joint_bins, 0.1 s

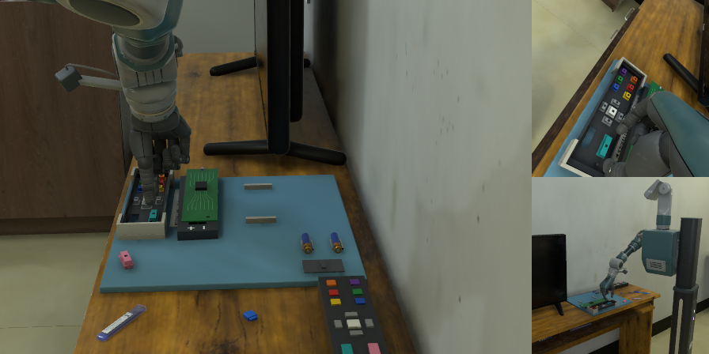R joints 88 40 -121 117 65 -37 14, 398 -28 63, -5 -18 -98, 29 94 -19, 20, tips 15 22 124, 15 72 125, 6 43 73, -10 41 63, -21 39 58. Torso joints 626. Base. Camera 253 -1047 516, 27 88 -39, 95 -30 -1

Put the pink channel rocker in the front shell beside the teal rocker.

130 143 124 133 139 137 100 54 128 128 128 128 128 128 128 128 128 128 128 129 128 128 129 129 128 128 128
